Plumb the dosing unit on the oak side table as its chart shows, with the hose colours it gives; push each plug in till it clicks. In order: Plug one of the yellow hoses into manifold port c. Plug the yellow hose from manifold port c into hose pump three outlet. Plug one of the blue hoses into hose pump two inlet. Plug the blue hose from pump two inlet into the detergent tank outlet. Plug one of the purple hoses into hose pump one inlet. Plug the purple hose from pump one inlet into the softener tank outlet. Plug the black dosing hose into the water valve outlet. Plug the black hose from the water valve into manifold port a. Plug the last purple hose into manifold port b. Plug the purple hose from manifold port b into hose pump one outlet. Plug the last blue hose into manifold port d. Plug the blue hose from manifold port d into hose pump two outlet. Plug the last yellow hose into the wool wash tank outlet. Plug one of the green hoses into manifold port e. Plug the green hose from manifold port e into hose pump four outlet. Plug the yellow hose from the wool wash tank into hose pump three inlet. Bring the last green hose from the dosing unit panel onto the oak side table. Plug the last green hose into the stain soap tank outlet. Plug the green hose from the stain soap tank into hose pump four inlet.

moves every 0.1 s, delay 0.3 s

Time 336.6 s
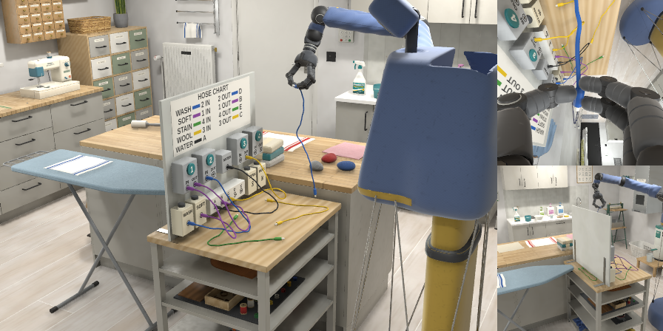C518 R552633948467585459578500437004t500484659i515508661m485513661e682570940

R495498471498513504500t500508496
R493497466498515505500
R492496463498517505500t500509495m500492496
R491496461497518506500t500510495i500491495m500491496e529522495
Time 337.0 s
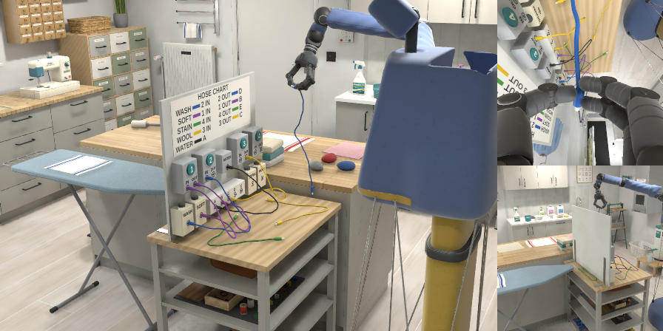C518 R550633941460583462570501429004t500484659i515508661m485513661e689575940

R491497461497518506500i500490494m500491495e527518494
R491497461497518506500
R491497461497518506500
R491497462497517506500
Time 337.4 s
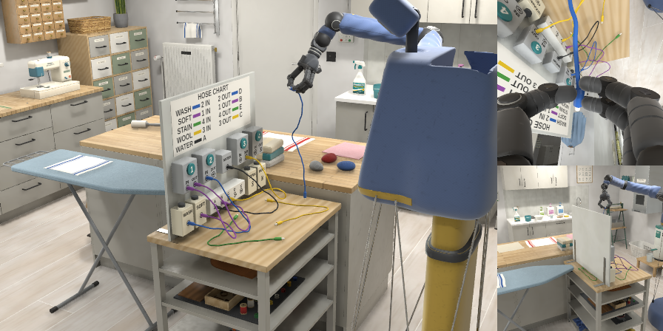C518 R546632926446579472550503413003t500484659i515507662m485513661e699583938

R491498461497517505500
R491499462498518505500
R491503465498518505500
R491509469497517505500
